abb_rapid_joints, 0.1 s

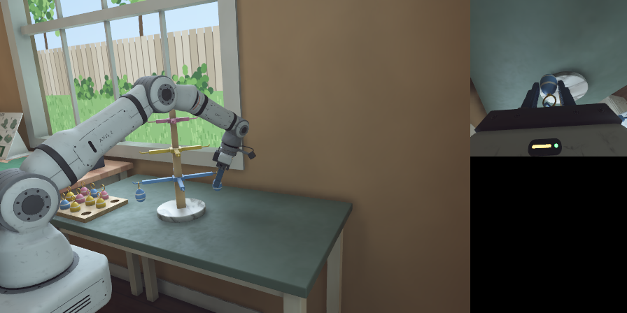R joints 10 58 60 19 76 -131, 718 -46 99, -16 34 -93, -91 -41 0, 38. Torso joints 415. Camera -278 -691 487, 84 48 -24, 48 -88 -5
MoveAbsJ [10.0,58.0,60.0,18.8,75.9,-131.3], vmax, fine, tool0;
g_MoveTo 37.7;
Set_torso [415.2];

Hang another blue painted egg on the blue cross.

MoveAbsJ [10.0,57.8,60.5,18.8,75.5,-131.4], vmax, fine, tool0;
g_MoveTo 52.3;
